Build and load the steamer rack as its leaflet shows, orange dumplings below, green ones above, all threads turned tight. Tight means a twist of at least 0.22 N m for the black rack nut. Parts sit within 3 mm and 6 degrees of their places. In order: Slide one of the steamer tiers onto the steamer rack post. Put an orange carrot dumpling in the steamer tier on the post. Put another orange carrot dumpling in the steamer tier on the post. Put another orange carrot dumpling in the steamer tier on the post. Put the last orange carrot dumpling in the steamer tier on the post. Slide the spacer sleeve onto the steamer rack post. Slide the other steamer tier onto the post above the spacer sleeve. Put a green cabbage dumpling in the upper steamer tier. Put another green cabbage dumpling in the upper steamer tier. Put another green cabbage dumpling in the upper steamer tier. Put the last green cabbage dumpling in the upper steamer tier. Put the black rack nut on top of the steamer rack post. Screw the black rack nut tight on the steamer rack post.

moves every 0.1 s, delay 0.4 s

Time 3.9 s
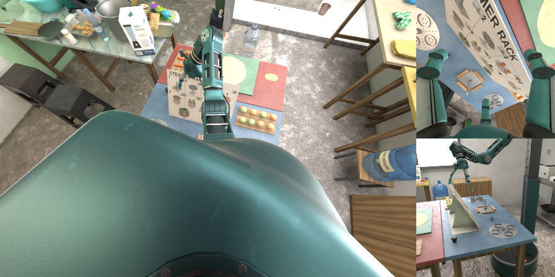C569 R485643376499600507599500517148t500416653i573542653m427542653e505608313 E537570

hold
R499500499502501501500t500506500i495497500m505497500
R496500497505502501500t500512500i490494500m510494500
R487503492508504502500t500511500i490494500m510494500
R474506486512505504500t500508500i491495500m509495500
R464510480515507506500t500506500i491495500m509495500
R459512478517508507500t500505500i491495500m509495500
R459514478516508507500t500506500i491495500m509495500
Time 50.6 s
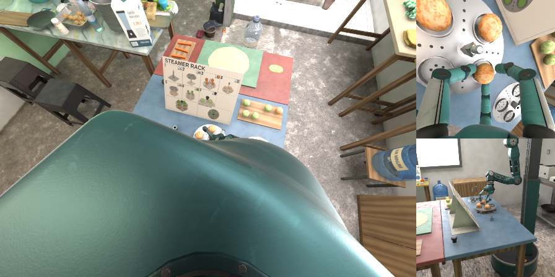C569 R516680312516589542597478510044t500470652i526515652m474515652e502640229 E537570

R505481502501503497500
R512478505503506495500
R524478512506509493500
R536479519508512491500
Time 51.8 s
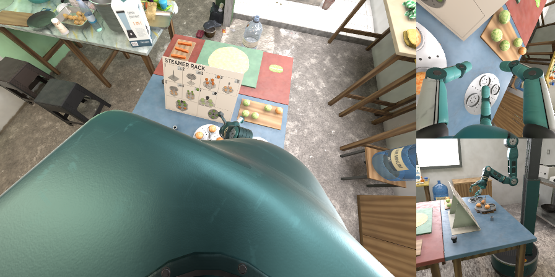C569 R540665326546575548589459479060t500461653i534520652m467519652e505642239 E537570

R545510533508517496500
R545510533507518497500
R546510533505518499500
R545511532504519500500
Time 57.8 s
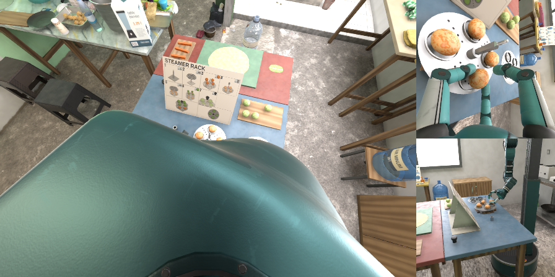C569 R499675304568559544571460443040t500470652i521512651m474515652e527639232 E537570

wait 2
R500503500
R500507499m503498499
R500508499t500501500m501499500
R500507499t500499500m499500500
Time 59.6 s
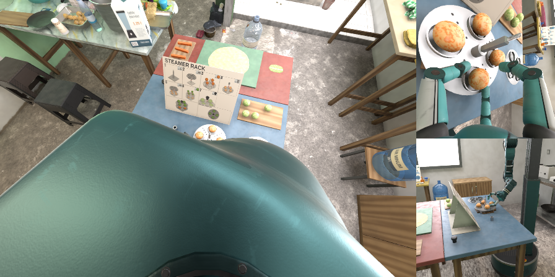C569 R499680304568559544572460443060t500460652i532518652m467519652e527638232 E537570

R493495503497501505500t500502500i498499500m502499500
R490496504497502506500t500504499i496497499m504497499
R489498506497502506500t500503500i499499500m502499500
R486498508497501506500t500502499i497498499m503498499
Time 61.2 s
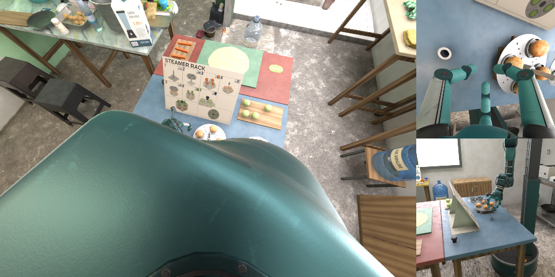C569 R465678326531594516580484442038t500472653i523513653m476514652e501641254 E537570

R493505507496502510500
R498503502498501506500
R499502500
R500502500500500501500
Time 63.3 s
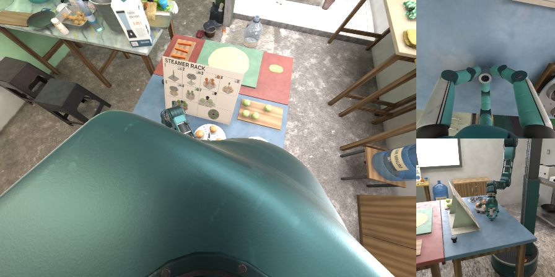C569 R451689337500600500578500438020t500481653i515509653m484510653e495638268 E537570

R505488497505501501500t500515492
R513480493509502502500i481489488
R521473488512502503500
R529469484516503503500
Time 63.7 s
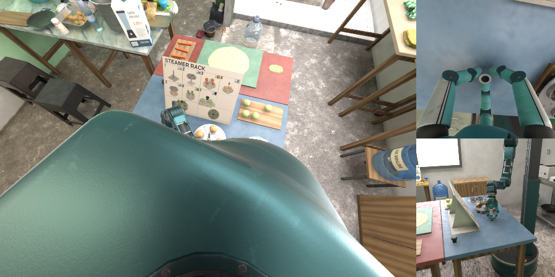C569 R451690336500600500578500438017t500483652i514508652m485509652e496638267 E537570

R532468484518504504500
R533470485518505505500
R533471487517506505500
R537472489511508504500
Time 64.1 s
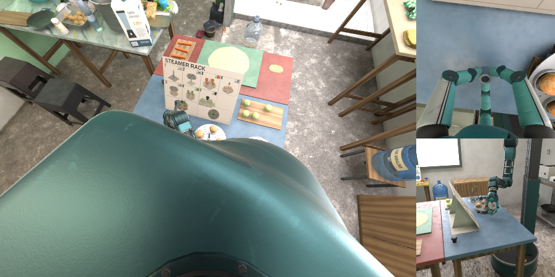C569 R456682334497599511576510436016t500483652i513508652m485509652e501640258 E537570

R540472491503510504500
R537477493493509502500
R534483493485507499500
R533486493480505497500
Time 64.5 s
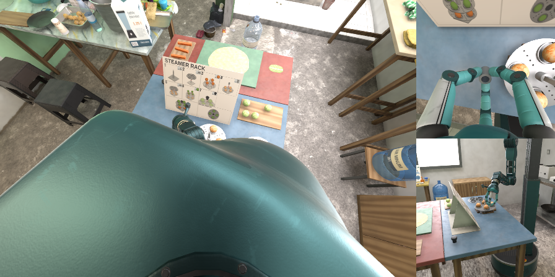C569 R471667328492592539569533436016t500483652i513508652m485509652e510642238 E537570

R535487491479505497500
R535488489481504497500
R532491488484503497500
R523495491489502497500
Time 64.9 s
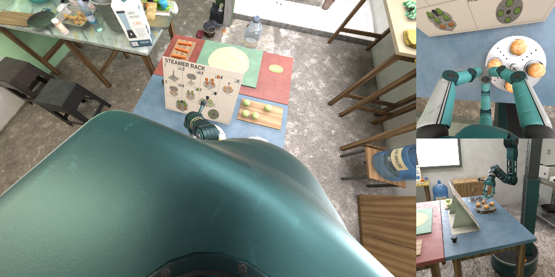C569 R484659325493594532561529427016t500483652i513508652m485509652e509641236 E537570

R513499495493502498500
R505501498496501499500
R501501500497500499500
R500501500
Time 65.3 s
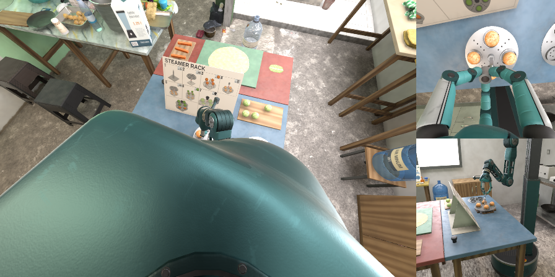C569 R500654319498600506557506418016t500483652i513508652m485509652e508642251 E537570

R500501500
hold
hold
Rt500514493i481490489
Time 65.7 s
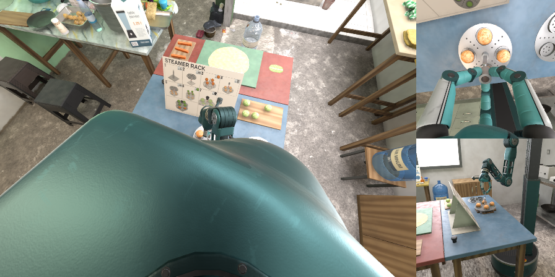C569 R502654318500600500557500418016t500483652i513508652m485509652e508641254 E537570

Ri481490489
Ri481490489
Ri481490489
R500500500i481491489
R500503501i481491489
R500506501499500500500i481491489
R501509501i481491489
R501511500i481491488
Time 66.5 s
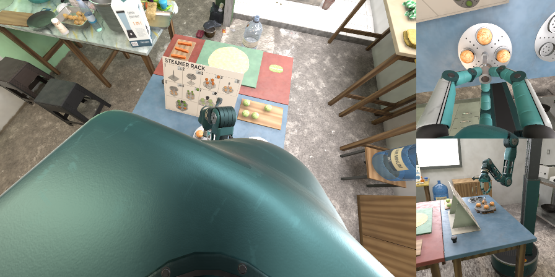C569 R502655318500600500557500418016t500483652i513508652m485509652e508641255 E537570

R500512499i481491488
R500512499i481491489
R500513500i481491489
R500514500i481491489
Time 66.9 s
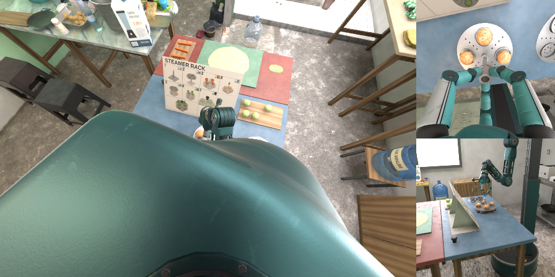C569 R502658318500600499557499418016t500483652i513508652m485509652e508641254 E537570

R500517500i481491489
R500521500i481491489
R501521500i481491489
R501519500i481491489
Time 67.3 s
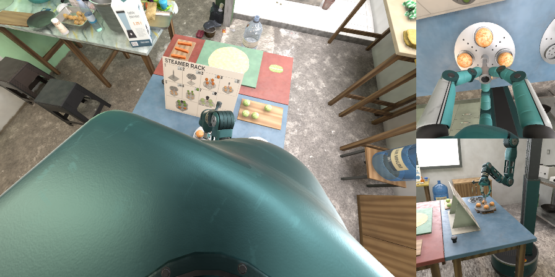C569 R502663318500600499557499418016t500483652i513508652m485509652e508642250 E537570

R500515500i481491489
R500511500t500511495i485493492m515491491
Rt500504499i495498498m505497498
Rt500499500i501500500m499500500
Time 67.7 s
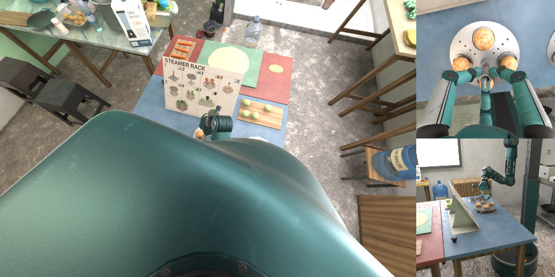C569 R502671318500600499557499418016t500483652i513508652m485509652e508642245 E537570

Rt500499500
Rt500498499i501501499m499501499
Rt500498499i502501499m499501499
Rt500495500i506504500m495503500
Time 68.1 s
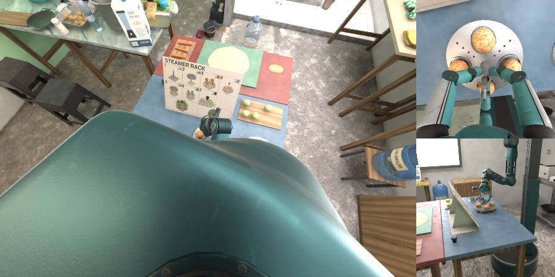C569 R502675318500600499557499418019t500482652i514508652m483510652e507642243 E537570

Rt500494501i507504501
hold
hold
Rt500499500
hold
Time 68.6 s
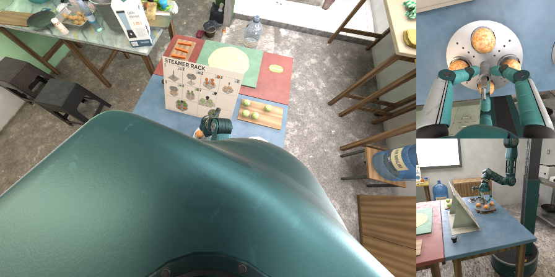C569 R502675318500600499557499418028t500477652i519511652m480512652e507642243 E537570

hold
R500501500500502500500t500501500i499499500m501499500
R499503500500504500500t500505499i495497498m505497498
R499504500500505500500t500502500i498499500m501499500
R499504500500505500500t500502499i497499499m502499499
R499505500500506500500t500505498i494496498m506496498
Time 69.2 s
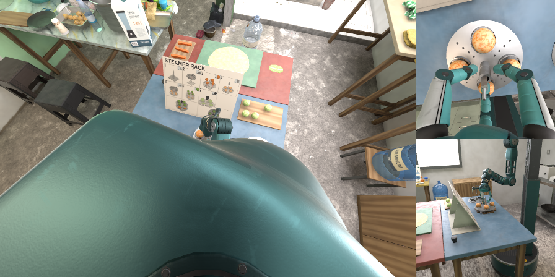C569 R502675318500600499556499417035t500474652i522513652m478513652e507642243 E537570

R499506500500506500500t500501500i499500500m500500501
R500507500500505500500t500503500i497498499m503498499
R500507500500505500500t500497502i503502502m497502502
R500507500500505500500m498501501
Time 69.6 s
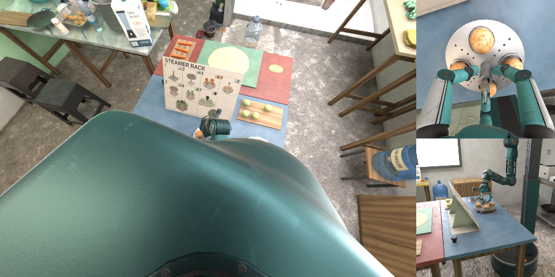C569 R502677318500600499550499414028t500478652i519511652m481511651e507642242 E537570

R499505499500504500500
R500503500t500499500
R500501500
hold
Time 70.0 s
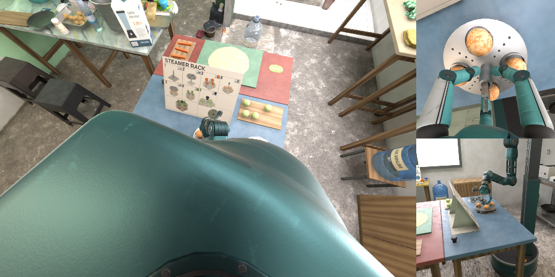C569 R502679318500600499543499410025t500479652i518510652m482511652e507642240 E537570

Rt500503500i497498500m502499500
Rt500505500i495497500m504498500
Rt500505500
Rt500505500i495497500m504498500
Rt500502499i497498498m502499499
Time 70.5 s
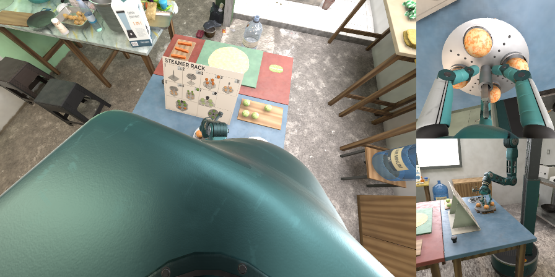C569 R502681318500600499541499409028t500477653i519511653m481511652e507642240 E537570

Rt500505497i492495495m507496496
Rt500509496i488493493m511493494
Rt500510496i487492493m512493494
Rt500509496
Rt500506497i491495495m508496496
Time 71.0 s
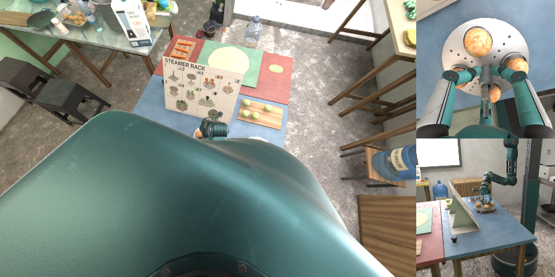C569 R502680318500600499541499409021t500482653i516509654m483510653e507642240 E537570

hold
R500500500500499500500
R500500500500497500500i491495496
R500499500500495500500
R500499500500494500500
R500500500500495500500
R500500500500496500500
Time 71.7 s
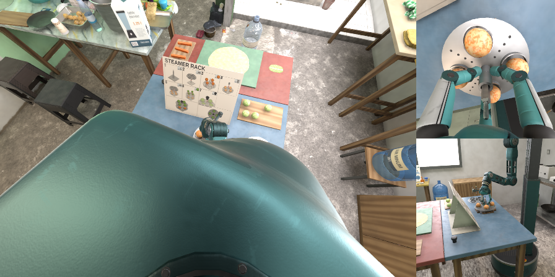C569 R501681318500600499542499409019t500482652i515509652m484509652e507642239 E537570

R500500500500497500500
hold
hold
R500500500500498500500
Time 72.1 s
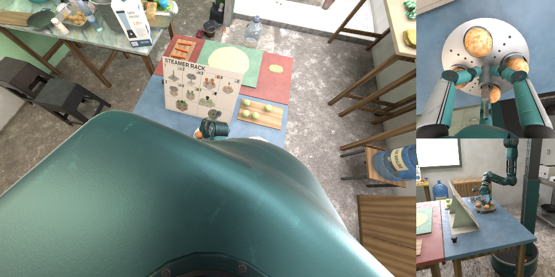C569 R501681318500600499549499413019t500482652i515509652m484509652e507642240 E537570

R500500500500497500500
hold
R500499500500499500500t500505498i493496497m506497497
R500499500500499500500t500502499i498499499m502499499
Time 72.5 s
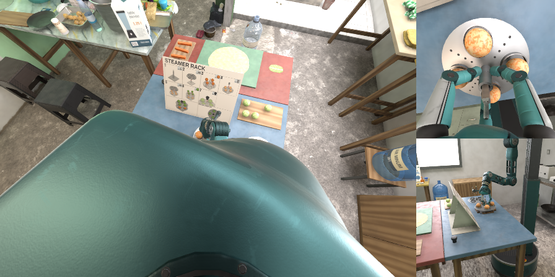C569 R501681318500600499550499414019t500482652i515509652m484509652e507642240 E537570

R500499500t500499500i501500500m499500500
Rt500499500i501501500
R500499500t500498500i501501500m499501500
Rt500498500i502501500m498501500
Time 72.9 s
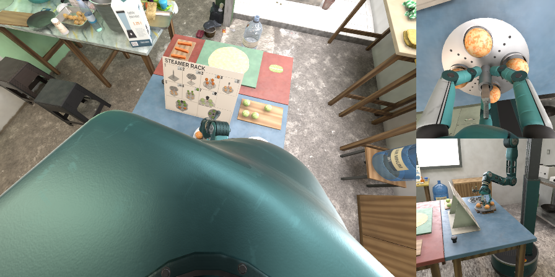C569 R501681318500600499553499415019t500482652i515509653m484509652e507642241 E537570

Rt500497500i502501500m497501500
Ri503501500m498501500
Rt500505500i495497499m504498500
R500501500t500505500m504498500
Rt500505500i495497500m504498500
Rt500501499i498499499m501499499
Rt500505498i494496497m506496497
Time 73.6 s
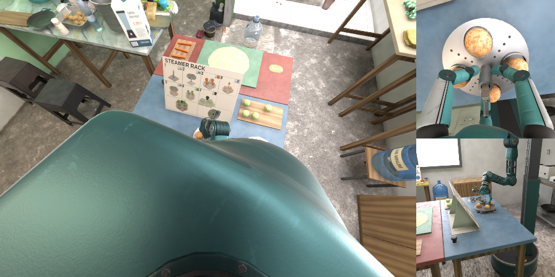C569 R501680318500600499553499415028t500478652i519511653m481511652e507642241 E537570

R500501500500501500500t500509496i489494494m511494495
R500501500500502500500t500510496i487493493m512493494
R500500500500502500500t500508496i489494494m510494495
Rt500504498i494496497m506497497
Rt500501500i499499500m501499500
